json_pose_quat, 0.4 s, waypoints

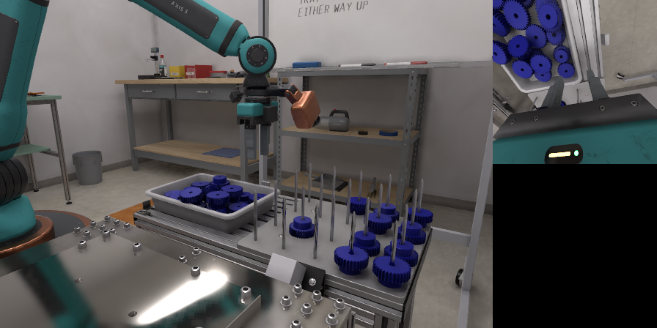R 763 156 125, 0 0 -100, 33 94 0, 44. Camera 960 -615 300, -27 93 -25, 96 28 -1
{"arm": {"position": [0.763, 0.156, 0.125], "rotation": [0.001, 0.170, 0.985, -0.002], "gripper": 0.044}}

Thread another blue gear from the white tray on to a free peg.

{"arm": {"position": [0.657, 0.165, 0.113], "rotation": [-0.001, 0.170, 0.985, -0.002]}}
